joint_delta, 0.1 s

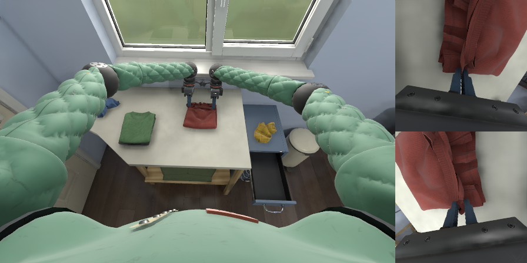R joints 62 20 -87 60 86 -85 -45, 839 -101 817, -36 4 -93, 93 -10 -37, 16. L joints 70 13 -104 53 98 -81 -56, 852 51 817, -37 4 -93, -92 10 37, 4. Torso joints 889. Base. Head 0 57. Camera 139 -1 1633, 53 0 -85, 0 -100 0

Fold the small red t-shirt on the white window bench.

R501501497506490506505504 L500507502513494514509504 B500500500 E500500
